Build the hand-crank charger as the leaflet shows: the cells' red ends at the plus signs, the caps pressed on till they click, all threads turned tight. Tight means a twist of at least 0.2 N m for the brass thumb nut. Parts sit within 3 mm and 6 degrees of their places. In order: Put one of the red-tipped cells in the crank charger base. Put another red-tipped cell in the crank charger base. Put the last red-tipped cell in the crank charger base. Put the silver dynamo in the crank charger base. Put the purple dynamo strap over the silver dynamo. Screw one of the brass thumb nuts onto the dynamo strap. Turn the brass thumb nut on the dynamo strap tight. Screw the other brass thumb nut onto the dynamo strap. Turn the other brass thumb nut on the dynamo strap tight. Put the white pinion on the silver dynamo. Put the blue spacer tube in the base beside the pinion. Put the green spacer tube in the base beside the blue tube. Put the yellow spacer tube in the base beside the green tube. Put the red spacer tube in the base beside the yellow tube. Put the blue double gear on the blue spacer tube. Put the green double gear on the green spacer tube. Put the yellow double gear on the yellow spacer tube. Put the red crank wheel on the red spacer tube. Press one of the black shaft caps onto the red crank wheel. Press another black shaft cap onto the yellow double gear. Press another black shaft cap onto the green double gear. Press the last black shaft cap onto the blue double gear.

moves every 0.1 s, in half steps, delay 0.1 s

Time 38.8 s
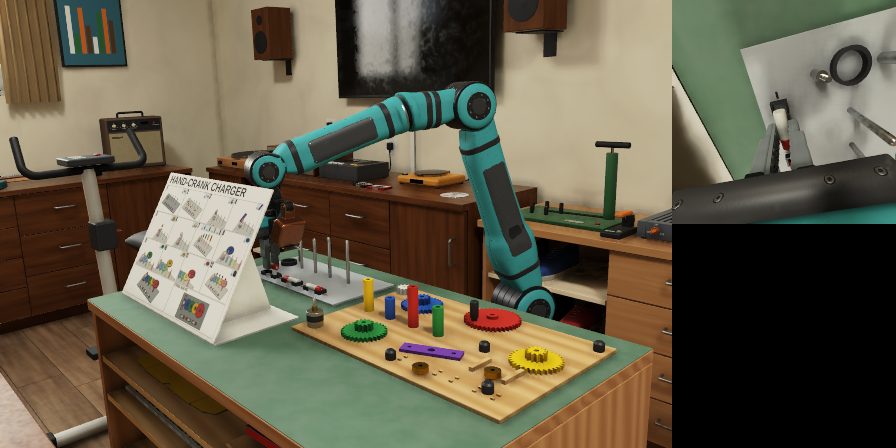C513 R457604610500600500576500565013

R502506501502498501500
R502508501
R503510500
R503510500500500500500
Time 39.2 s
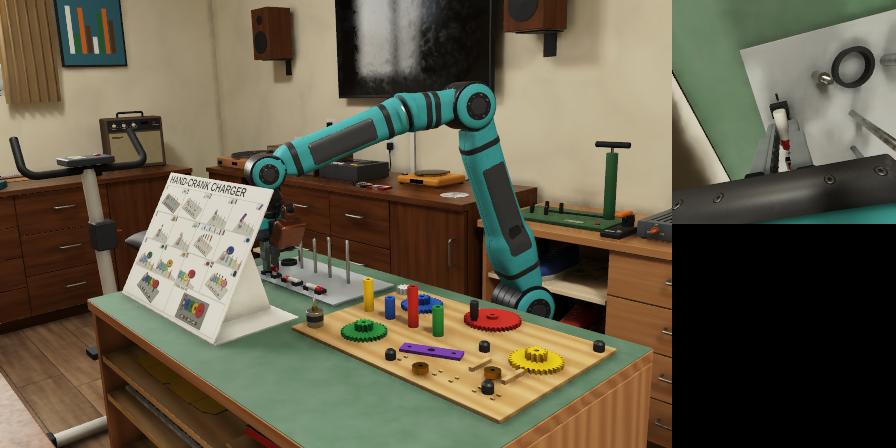C513 R457606611500600501575500566013

R503510500
R503508500
R501508498
R501506498
